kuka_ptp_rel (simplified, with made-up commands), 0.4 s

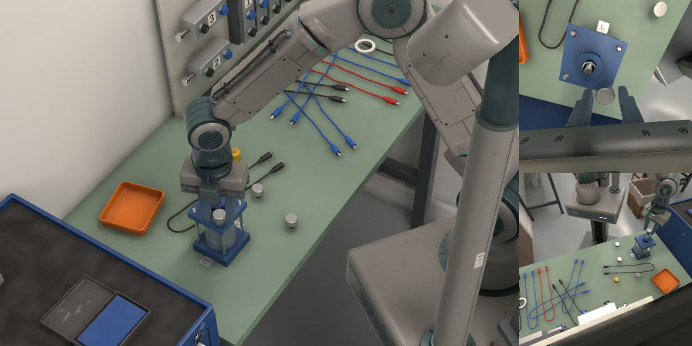R joints -32 30 36 109 -23 49 111, 298 411 147, 0 0 -100, -52 -85 0, 34. Torso joints 514. Base. Camera -678 629 1336, 65 -20 -74, -34 -94 -5

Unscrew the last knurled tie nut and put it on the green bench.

PTP_REL {A1 -8.31, A2 -2.39, A3 -11.16, A4 0.04, A5 8.09, A6 -1.66, A7 42.50}
SET_torso({t1 -1.0})
